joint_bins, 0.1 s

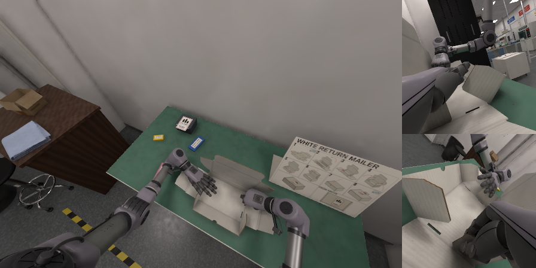R joints 8 10 88 -130 88 88, 433 -128 888, 14 5 -99, -2 100 5, 0, tips 16 40 124, 21 52 126, 5 52 125, -12 43 56, -28 40 51. L joints 17 11 54 -109 106 83, 378 123 872, -38 -43 -82, 1 88 -47, 28, tips 56 -104 75, 30 -141 100, 5 -154 102, -20 -144 98, -45 -124 83. Torso joints 546. Base. Camera 225 32 1649, 52 25 -81, 44 -90 0

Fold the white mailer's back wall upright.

128 128 128 128 128 128 0 128 128 128 128 128 128 128 128 128 128 128 128 128 128 128 128 128 128 128 128 128 76 128 128 128 128 128 128 128 128 128 128 128 128 128 128 128 128 128 128 128
